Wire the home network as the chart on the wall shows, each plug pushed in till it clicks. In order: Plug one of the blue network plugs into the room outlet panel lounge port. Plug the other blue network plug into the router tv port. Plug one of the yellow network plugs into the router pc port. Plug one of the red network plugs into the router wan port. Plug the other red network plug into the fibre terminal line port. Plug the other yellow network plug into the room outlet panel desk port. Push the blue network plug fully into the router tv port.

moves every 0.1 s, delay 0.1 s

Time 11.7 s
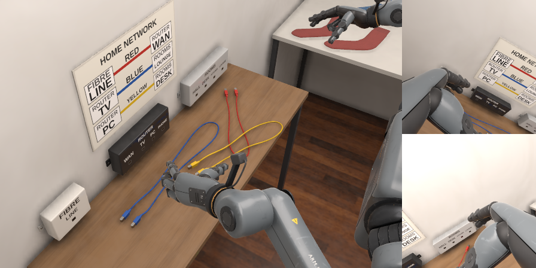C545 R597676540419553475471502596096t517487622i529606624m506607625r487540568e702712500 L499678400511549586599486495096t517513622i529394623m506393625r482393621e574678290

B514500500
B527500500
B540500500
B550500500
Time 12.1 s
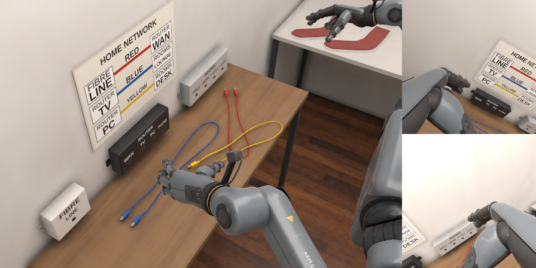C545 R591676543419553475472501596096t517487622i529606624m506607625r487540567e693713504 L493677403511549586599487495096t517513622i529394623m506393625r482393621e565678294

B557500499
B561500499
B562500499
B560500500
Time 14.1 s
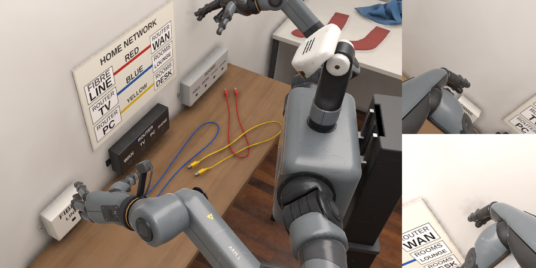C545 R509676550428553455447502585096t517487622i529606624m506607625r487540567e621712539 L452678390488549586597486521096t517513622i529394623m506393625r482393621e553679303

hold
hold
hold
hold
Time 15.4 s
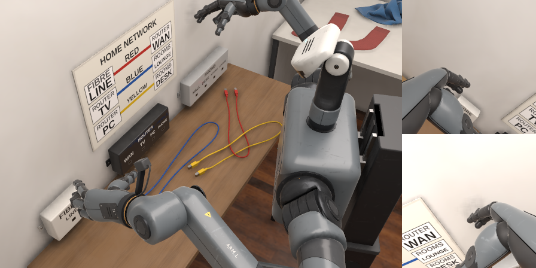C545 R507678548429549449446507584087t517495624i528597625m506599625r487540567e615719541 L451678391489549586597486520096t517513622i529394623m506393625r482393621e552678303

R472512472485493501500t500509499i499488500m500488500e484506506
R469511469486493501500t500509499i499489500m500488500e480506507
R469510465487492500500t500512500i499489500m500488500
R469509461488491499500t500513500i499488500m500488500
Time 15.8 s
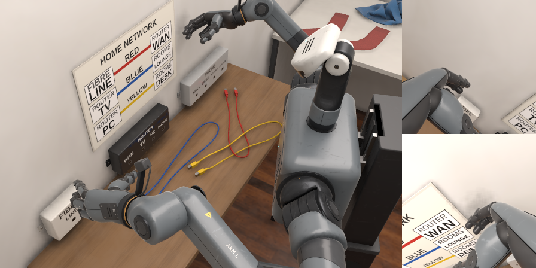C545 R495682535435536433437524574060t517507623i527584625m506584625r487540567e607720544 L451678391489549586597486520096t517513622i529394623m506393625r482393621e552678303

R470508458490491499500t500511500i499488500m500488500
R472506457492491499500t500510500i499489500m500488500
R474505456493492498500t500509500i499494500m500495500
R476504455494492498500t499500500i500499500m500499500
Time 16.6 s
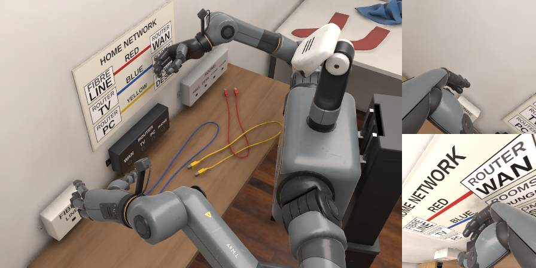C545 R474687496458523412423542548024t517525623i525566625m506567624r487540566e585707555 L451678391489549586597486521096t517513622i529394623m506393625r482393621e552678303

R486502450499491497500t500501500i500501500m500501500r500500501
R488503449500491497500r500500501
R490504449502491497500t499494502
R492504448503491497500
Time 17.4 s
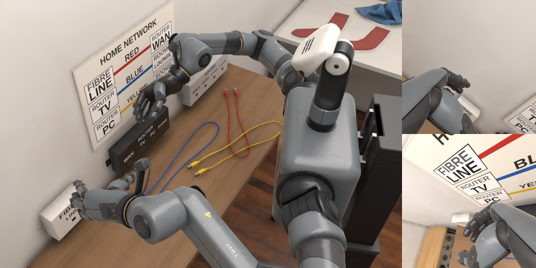C545 R466692452484530406418549529025t517526624i525567624m506568624r487540567e546700550 L451678391489549586597486521096t517513622i529394623m506393625r482393621e552678303

R503514450508492497500
R504517451509493498500
R506521453510493498500
R507525456512493498500
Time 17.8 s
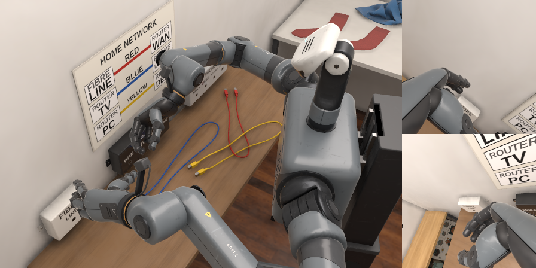C545 R468699430496541409416548525025t517526624i525567624m506568624r487540567e528699539 L451678390489549586597486520096t517513622i529394623m506393625r482393621e552678303

R507528461514493499500
R506532467515494500500e472487471
R505536474517496502500e477490475
R503539481518496503500e480493473
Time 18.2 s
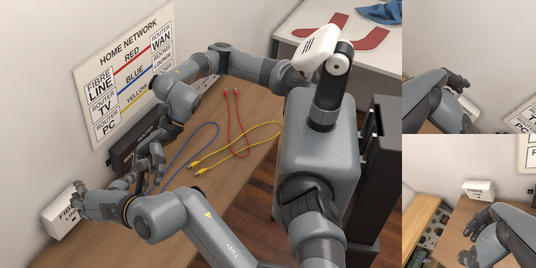C545 R470713415505559419414544527025t517526624i525567624m506568624r487540567e515695527 L451678390489549586597486520096t517513622i529394623m506393625r482393621e552678303

R500539490518497503500
R497539498518498504500
R492537507518500505500
R488535514518501506500
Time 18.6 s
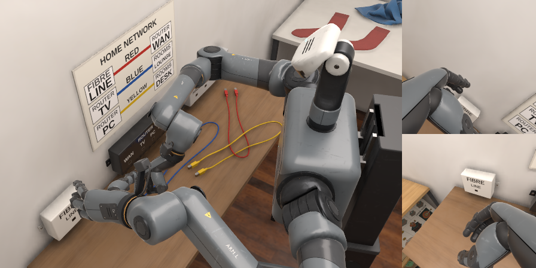C545 R470731412505579438411532534025t517526624i525567624m506568624r487540567e510693519 L451678390489549586597486520096t517513622i529394623m506393625r482393621e552678303

R484532521517501507500
R480528526516501507500
R478525530515502507500
R478521529514502507500
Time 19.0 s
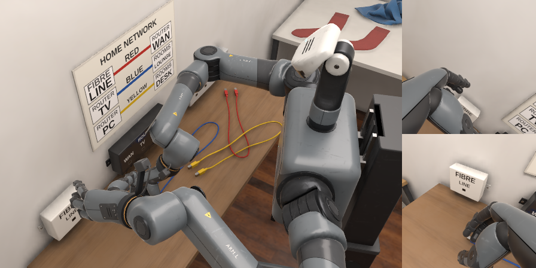C545 R462744422495591460410513541025t517526624i525567624m506568624r487540567e509691518 L451678390489549586597486520096t517513622i529394623m506393625r482393621e552678303

R483516523511502506500
R488510516508502504500
R494505508504501502500
R498502503
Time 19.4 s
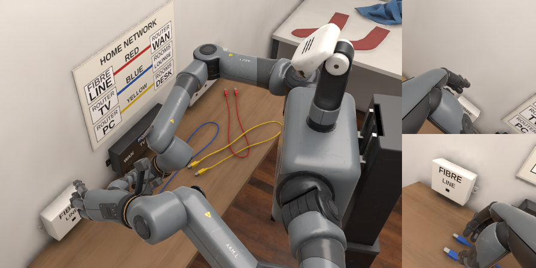C545 R455751432488596474410501544025t517526624i525567624m506568624r487540567e509690518 L451678390489549586597486520096t517513622i529394623m506393625r482393621e552678303

hold
hold
R500501500
R496505500502501499500
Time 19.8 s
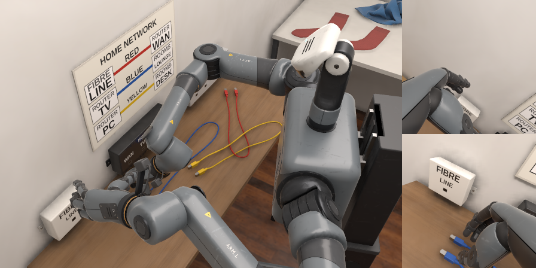C545 R454751432487596474410500544025t517526624i525567624m506568624r487540567e509690518 L451678390489549586597486520096t517513622i529394623m506393625r482393621e552678303

R491510501503503499500
R487515501504504498500
R485519501505504498500
R487519501504503498500
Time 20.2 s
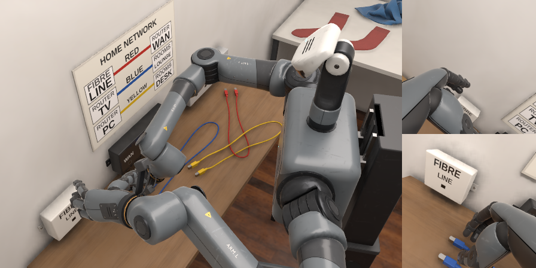C545 R449757433489597480413500549025t517526624i525567624m506568624r487540567e507693512 L451678390489549586597486520096t517513622i529394623m506393625r482393621e552678303

R491517501502502499500
R496514501501501500500
R499511501501501500500
R500508500
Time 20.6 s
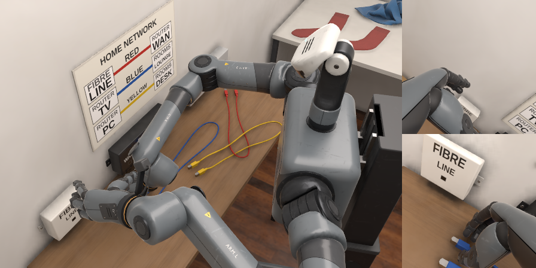C545 R447764433490598483414500551025t517526624i525567624m506568624r487540567e506695509 L451678390489549586597486520096t517513622i529394623m506393625r482393621e552678303

R500505500
hold
hold
Rt500504500i500498500m500499501
Rt500506500i500496500m500497501
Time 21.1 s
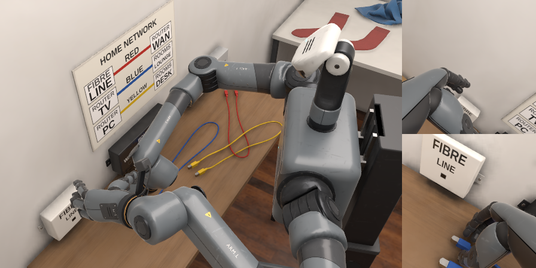C545 R446764434489598483414499551024t517527624i525567625m506567623r487540567e506695509 L451678390489549586597486520096t517513622i529394623m506393625r482393621e552678303

R501503499t500506500i500496500
Rt500505500i500495500m500497501
Rt500505500i500495500m500496501
Rt500505500i500495500
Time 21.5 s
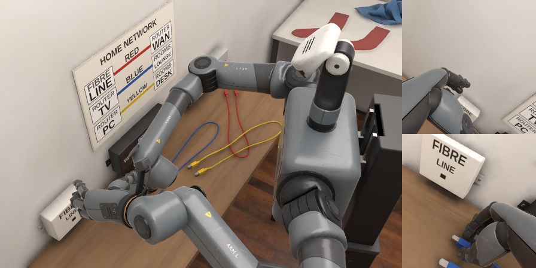C545 R446764434489598484414499551013t517533624i525561625m506565624r487540567e506695509 L451678391489549586597486520096t517513622i529394623m506393625r482393621e552678303

Rt500505500i500495500m500496500
Rt500500499i500500499m500495500
Ri500500499
Rm500496500
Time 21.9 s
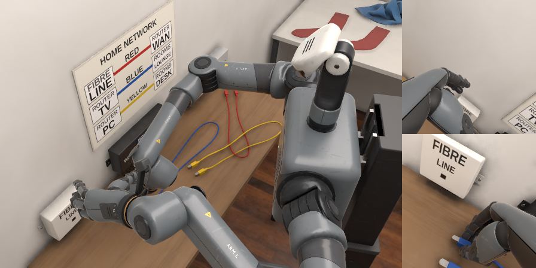C545 R446764434489598483414499551010t516534624i525561624m506560624r487540567e506695509 L451678390489549586597486520096t517513622i529394623m506393625r482393621e552678303

Ri500501500m500496501
Rt501500500m500501500
Rt501509497i500497499m500498499r500500499
Rt502519494i499491498m500494497r500500497
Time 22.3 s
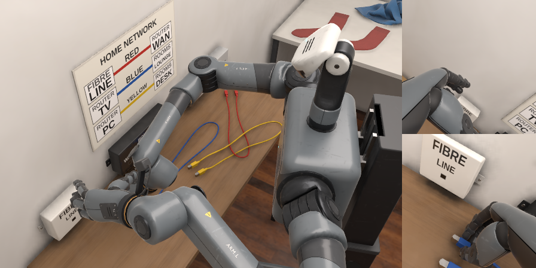C545 R446764433489598483414499551010t517534623i525561624m506559624r487540567e506695509 L451678390489549586597486520096t517513622i529394623m506393625r482393621e552678303

R501503500t503525491i499488496m500489496
Rt503522492m500489496r500500497
Rt503521491i499487495m500489495r500500497
Rm500489495r500500497
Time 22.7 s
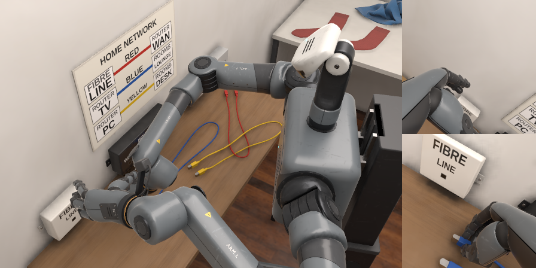C545 R446764433489598483414499551005t517537623i525560624m506559623r487540563e506695509 L451678390489549586597486520096t517513622i529394623m506393625r482393621e552678303

Rr500500497
Rr500500497
R502498499
R504492499r500501498
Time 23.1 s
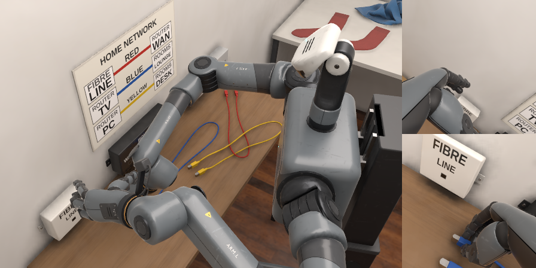C545 R447764433490598483414500551005t517537622i525560624m506558623r487540559e506695509 L451678390489549586597486520096t517513622i529394623m506393625r482393621e552678303

R506485502499501499500t502518493i499489496m500491496r500501498
R510482507498503498500t501514495i499491497m500493497
R515483517497506495500r500501499e507496518
R520485527496508493500r500501499
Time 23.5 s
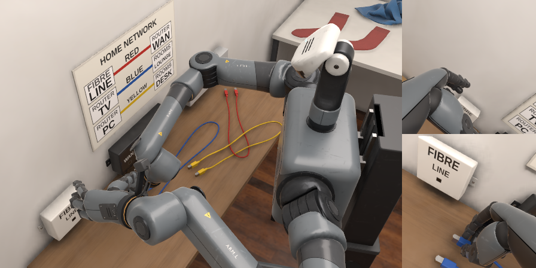C545 R451757436492598481416504555006t516537623i525560624m506559624r487541557e507693514 L451678390489549586597486520096t517513622i529394623m506393625r482393621e552678303

R524487536494511491500t502516495m500492497
R527489541493512490500t502518493i499489496m500491496r500501499
R528490544492513490500t503521492i499488496m500490496
R529490544492513490500t503522491i499488495m500489495
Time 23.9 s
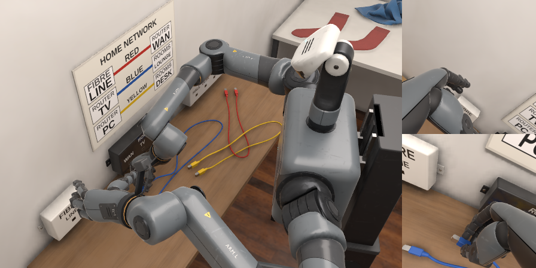C545 R462752453500596472429520567006t516537623i525560624m506558624r486543556e517691530 L451678390489549586597486520096t517513622i529394623m506393625r482393621e552679303

R529490544491513490500
R529492544491513491500
R529494545490514491500
R529495545490513492500
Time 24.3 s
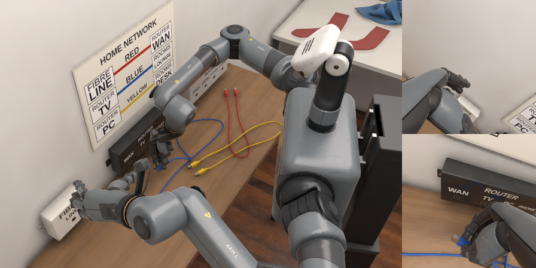C545 R475749471505591458447538575005t516537623i525559624m506558624r486543556e535688546 L451678390489549586597486520096t517513622i529394623m506393625r482393621e552679303

R530496545489513492500
R531498545489514493500
R530499545489513494500
R530499546488513494500
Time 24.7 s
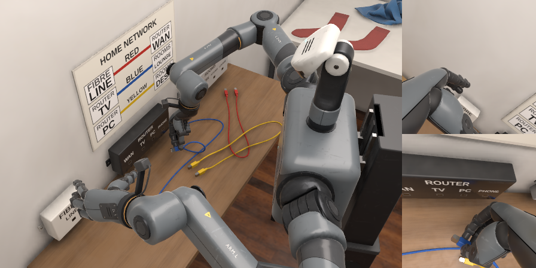C545 R489747490504582443466555576005t516537623i525559624m506558624r486543556e561680556 L451678391489549586597486520096t517513622i529394623m506393625r482393621e552679303

R530499545488513495500
R531499545488513495500
R531499545488513496500
R531499545488514497500
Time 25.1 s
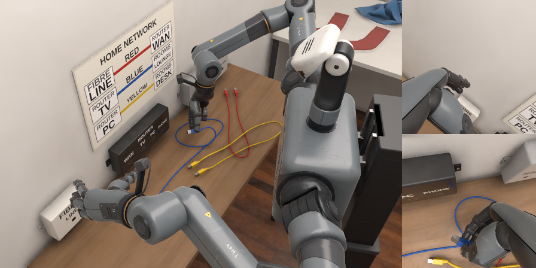C545 R502747508496570429485570570005t516537623i525559624m506558624r486543556e587664552 L451678391489549586597486520096t517513622i529394623m506393625r482393621e552679303

R531499544488514498500t503519492i499490496m500490495
R531499545487513498500t502514495i499492498m500493497
R531499544487513499500i499492497e525484482
R531500544488513500500e522491486
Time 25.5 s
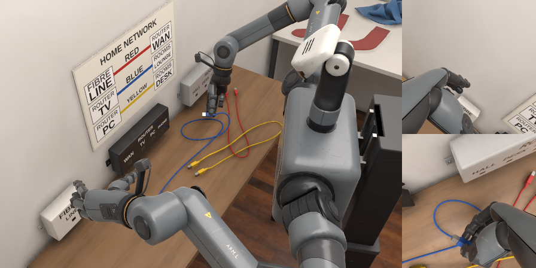C545 R515745527482556419500582557006t516537623i525560624m506558624r486543556e600652543 L451678390489549586597486520096t517513622i529394623m506393625r482393621e552678303

R531501543488513500500m500492496
R532502543487513500500
R532503543487513501500
R532505543488513502500
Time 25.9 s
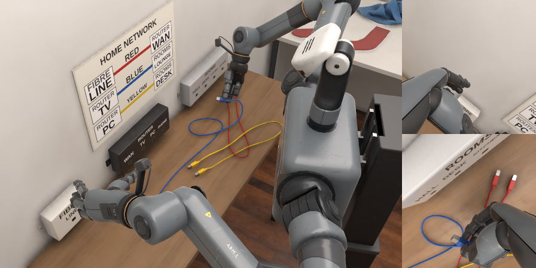C545 R528745546465539415509592539006t516537623i525560624m506558624r486543556e606651539 L451678390489549586597486520096t517513622i529394623m506393625r482393621e552678303

R532507542488513503500
R532509542488513503500
R531509541489513504500
R530509540489513504500t502516494i499491497
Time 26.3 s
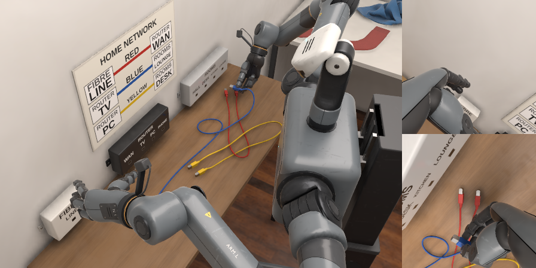C545 R541748564446522419509598520006t516537623i525560624m506558624r486543556e605655542 L451678390489549586597486520096t517513622i529394623m506393625r482393621e552678303

R528508537490512504500
R525507533491511504500
R518505524494508504500
R511503514496505502500t502518493i499490496m500490495
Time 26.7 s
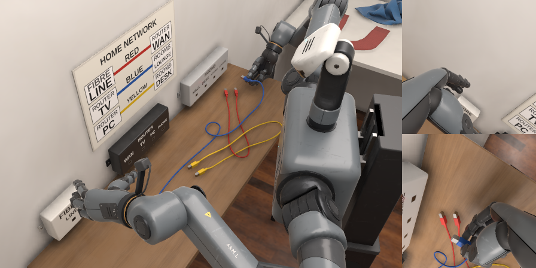C545 R551750578433508426505600506006t516537623i525560624m506558624r486543556e600662548 L451678391489549586597486520096t517513622i529394623m506393625r482393621e552678303

R505501506t502516494i499491497m500491496
Rt502514495i499492497m500492496
R500500500500500500500
hold
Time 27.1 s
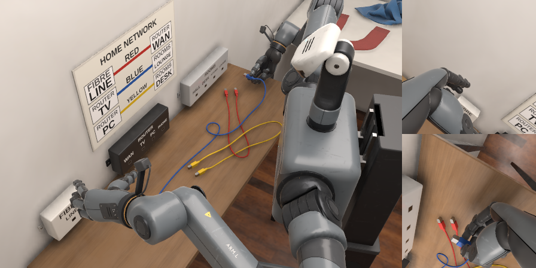C545 R553751580432506427505600504006t516537623i525560624m506558624r486543556e599663549 L451678390489549586597486520096t517513622i529394623m506393625r482393621e552678303

hold
R494501504
R487502508499499499500
R480503512499498499500
R476504515499497499500
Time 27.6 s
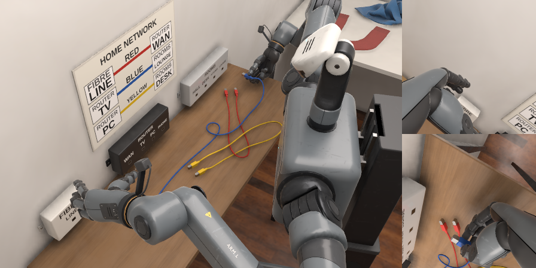C545 R549751583433506426505600503006t516537623i525559624m506558624r486543556e595666551 L451678390489549586597486520096t517513622i529394623m506393625r482393621e552678303

R475504516499498499500
R476503515499498499500
R481502512
R485501509t502516494i499491497
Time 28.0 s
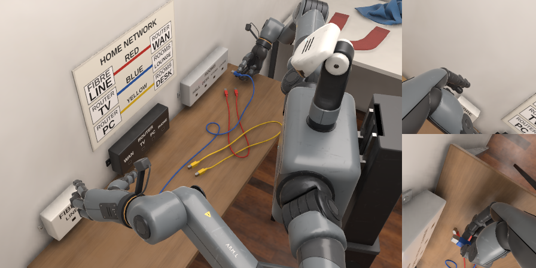C545 R539753589436506424507600502006t516537623i525559624m506558624r486543556e588673555 L451678391489549586597486520096t517513622i529394623m506393625r482393621e552678303

R489501507500500499500t502514495i499492497
R491500506
R492500505
R493500504
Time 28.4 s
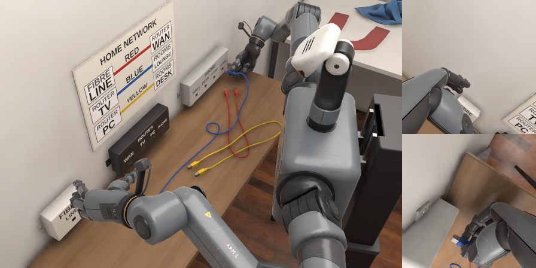C545 R534753592436506424508600502006t516536623i525559624m506558624r486543556e585676556 L451678390489549586597486520096t517513622i529394623m506393625r482393621e552678303

R495500503
R496499503
R496500503
R496500502
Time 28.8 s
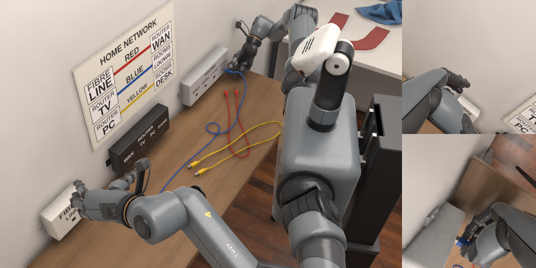C545 R532753594436506424508600502006t516536623i525559624m506558624r486543556e583678556 L451678390489549586597486520096t517513622i529394623m506393625r482393621e552678303

R496500501t502516494
R497500502t503518493i499490497m500491496
Rt503521492i499489496m500489495
Ri499488496
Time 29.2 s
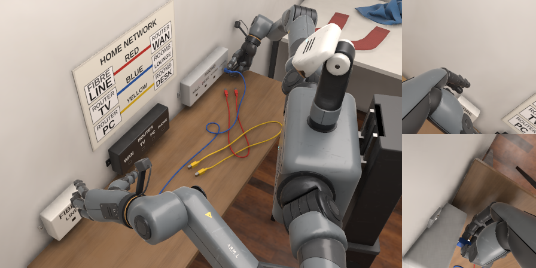C545 R532753594436506424508600502006t516537623i525559624m506558624r486543556e583679556 L451678390489549586597486520096t517513622i529394623m506393625r482393621e552678303

Rt504522491
hold
Rt505525490i499487495m500487494
R496499501t505527488i499486494m500486493
R495499502
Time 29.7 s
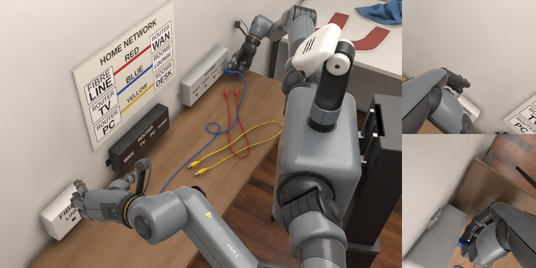C545 R532753594436506424508600502005t516537623i525559624m506558624r486543556e583679556 L451678390489549586597486520096t517513622i529394623m506393625r482393621e552678303

R494500503
hold
R498499500
R499499499t504521492i499489496m500489495
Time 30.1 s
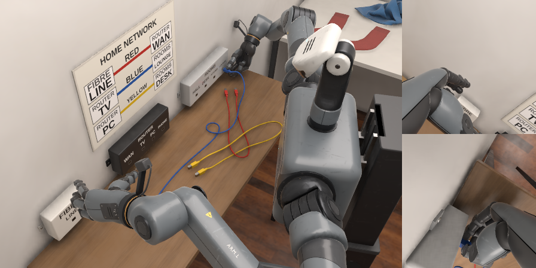C545 R531753595436507424508600502005t515537623i525559624m506558624r486543556e582679556 L451678390489549586597486520096t517513622i529394623m506393625r482393621e552678303

Rt501507498i500496499m500496499
R500500500t500499500i500501500m500501500
Rt500499500i500501500m500501500
Rt500498500i500502500m500502500
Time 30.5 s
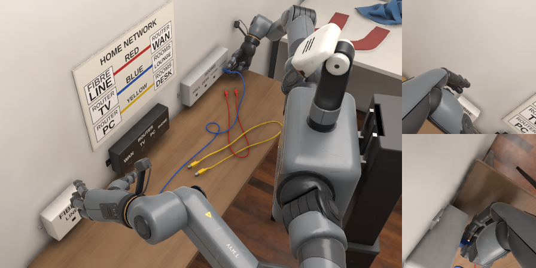C545 R531753595436506424508600502009t515535623i525561624m506560624r486543556e583679556 L451678390489549586597486520096t517513622i529394623m506393625r482393621e552678303

Rt500498500i500502500m500502500
R500499500t500497500i500504500m500504500
Ri500502500 L500500501
Ri500500499
Rt500498500i500499500r500499504 L500500500
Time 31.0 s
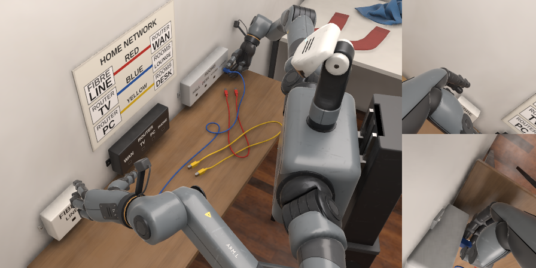C545 R531753595436506424508600502015t515532623i525564624m506564624r486543556e583679556 L451678391489549586597486520096t517513622i529394623m506393625r482393621e552678303

R501500500500501500500t501498500i500501500r500499505
R502501499499506500500t501498500r500500506
R503501497498512499500r500499506
R504501496498517498500t501499500r500499505
